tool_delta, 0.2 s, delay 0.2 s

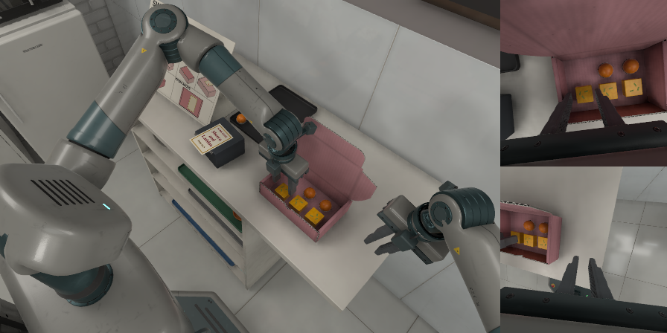R 290 707 296, -18 97 19, 66 26 -70, 22. L 95 765 503, 11 99 11, 69 0 -72, 50. Camera 819, 0 80 59, 100 0 0

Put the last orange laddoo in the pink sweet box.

R500500500500500500500 L507412456500500500500
